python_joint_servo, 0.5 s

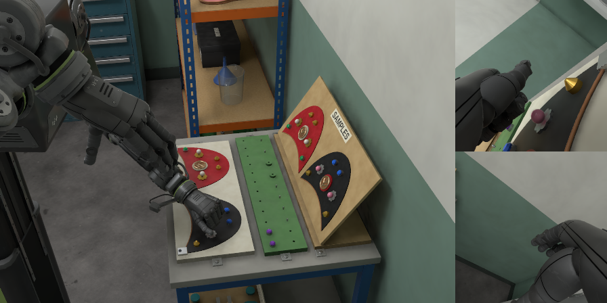R joints 37 122 -8 118 116 -70 20, 364 -389 546, 0 0 -100, 100 0 0, 81, tips 13 -10 103, 18 89 104, 3 90 105, -11 90 102, -24 88 86. L joints -3 20 -42 93 -20 -9 23, 427 5 7, 51 -24 -83, -58 61 -54, 0, tips 45 -84 66, 20 -39 47, 4 -38 44, -10 -35 40, -25 -36 41. Torso joints 904. Base. Camera 517 -871 923, -5 80 -60, 100 5 -2
right.servo_j([0.646, 2.123, -0.140, 2.052, 2.027, -1.216, 0.357])
right.gripper.move(0.081)
right.move_thumb(0.013, -0.010, 0.103)
right.move_index(0.018, 0.089, 0.104)
right.move_middle(0.003, 0.090, 0.105)
right.move_ring(-0.011, 0.090, 0.102)
right.move_little(-0.024, 0.088, 0.086)
left.servo_j([-0.054, 0.345, -0.732, 1.626, -0.345, -0.155, 0.410])
left.gripper.move(0.000)
left.move_thumb(0.045, -0.084, 0.066)
left.move_index(0.020, -0.039, 0.047)
left.move_middle(0.004, -0.038, 0.044)
left.move_ring(-0.010, -0.035, 0.040)
left.move_little(-0.025, -0.036, 0.041)
torso.move(0.904)
base.move(0.000, 0.000, 0.000)

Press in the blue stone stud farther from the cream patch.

right.servo_j([0.651, 2.122, -0.145, 2.052, 2.026, -1.216, 0.356])
left.servo_j([0.026, 0.370, -0.708, 1.487, -0.299, -0.055, 0.432])
left.move_index(0.020, -0.041, 0.046)
left.move_middle(0.004, -0.040, 0.043)
left.move_ring(-0.011, -0.037, 0.038)
left.move_little(-0.025, -0.037, 0.040)
